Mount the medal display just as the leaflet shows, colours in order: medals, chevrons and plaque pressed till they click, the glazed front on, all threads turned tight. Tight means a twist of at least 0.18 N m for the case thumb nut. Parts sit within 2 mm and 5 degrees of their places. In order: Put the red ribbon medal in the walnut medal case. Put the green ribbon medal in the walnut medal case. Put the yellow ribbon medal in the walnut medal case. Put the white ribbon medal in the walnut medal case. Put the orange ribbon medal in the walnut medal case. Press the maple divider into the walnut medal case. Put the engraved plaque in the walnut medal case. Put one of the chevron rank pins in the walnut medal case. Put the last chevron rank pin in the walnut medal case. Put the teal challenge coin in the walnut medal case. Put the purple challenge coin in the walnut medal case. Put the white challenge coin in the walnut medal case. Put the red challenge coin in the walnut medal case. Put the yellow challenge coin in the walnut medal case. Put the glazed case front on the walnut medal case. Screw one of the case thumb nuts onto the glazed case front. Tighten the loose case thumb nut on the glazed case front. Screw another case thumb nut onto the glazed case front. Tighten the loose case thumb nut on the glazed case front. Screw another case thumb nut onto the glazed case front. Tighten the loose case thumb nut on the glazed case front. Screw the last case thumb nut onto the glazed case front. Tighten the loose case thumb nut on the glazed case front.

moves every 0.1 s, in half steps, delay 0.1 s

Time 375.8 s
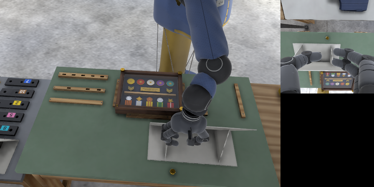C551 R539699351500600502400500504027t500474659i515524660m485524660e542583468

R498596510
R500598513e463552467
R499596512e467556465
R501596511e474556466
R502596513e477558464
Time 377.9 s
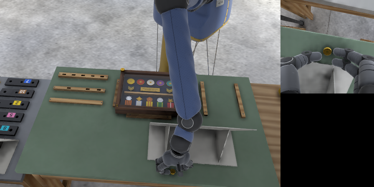C551 R539769353500600500400500496027t500474659i515524660m485524660e530617449

R501518502
R500510504
R500504504
hold
Rm500501500
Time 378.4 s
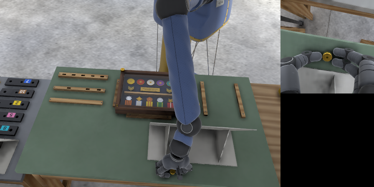C551 R539773352500600500400500496027t500475659i515524660m485524660e530620447

hold
Rt500504500i500496500m500496500
R500500504t500505500
R500498504
Ri500496501m500496501
R499496503t500502501i500496501m500496501
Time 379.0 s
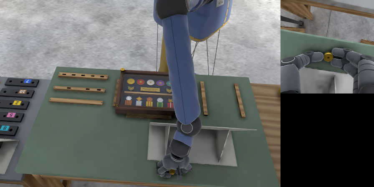C551 R539773352500600500400500496019t500479658i515521659m485520660e530620447

Rt500503500i500496500m500496500
R500498504t500500499i500500499m500500499
Rt500502498i500499499m500498499
Rt500504497i500498498m500497498
hold
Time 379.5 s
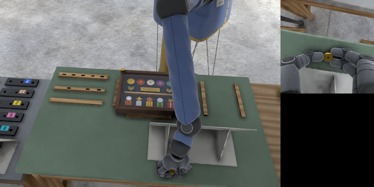C551 R539773352500600500400500496015t500480658i515518659m485518660e530620447

Rt500505498i500496499m500495498
R499494503
R501490502
R500482500m500495499
R498464496
